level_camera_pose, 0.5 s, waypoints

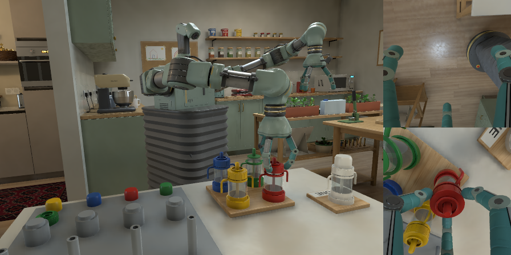R 238 249 735, 0 100 0, 36 0 -93, 53, tips 0 -35 146, 30 17 146, -30 17 146. L 557 37 1177, 0 100 0, -73 0 -68, 142, tips 0 82 147, 71 -41 147, -71 -41 147. Base. Camera 373, -1 17 99, 100 4 0
R560562434500600500536500407053t500500500i500500500m500500500 L639509544500600500427500432142t500500500i500500500m500500500 B500500500

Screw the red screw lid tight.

R559563434500600500536500407033t500539480i456475469m543475470
